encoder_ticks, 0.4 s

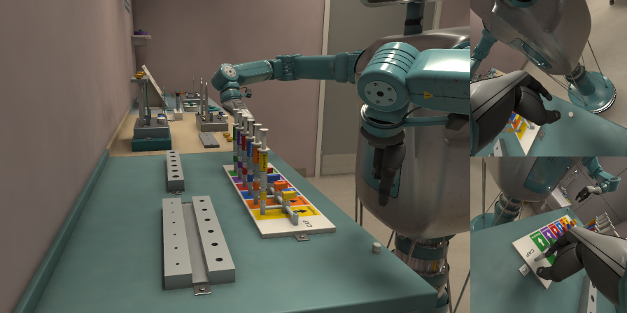R joints 99 62 -94 100 125 -75 -80, 436 -256 71, 0 0 -100, -35 94 0, 16, tips 15 25 124, 15 69 125, 6 43 70. L joints 92 90 -79 136 126 -78 -72, 267 273 113, 0 0 -100, 41 91 0, 16, tips 15 -25 125, 16 -69 125, 6 -43 74. Torso joints 251. Base. Camera 573 833 335, -10 -96 -26, -99 10 0
3173,2758,973,3181,3471,1191,1142,16,15,25,124,15,69,125,6,43,70,3091,3074,1144,3599,3485,1157,1234,16,15,-25,125,16,-69,125,6,-43,74,251,0,0,2048

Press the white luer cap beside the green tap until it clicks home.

3147,2756,969,3168,3461,1205,1120,16,16,25,124,15,68,125,7,43,74,3091,3069,1145,3596,3484,1156,1237,16,15,-25,125,16,-68,124,6,-43,74,250,0,0,2048
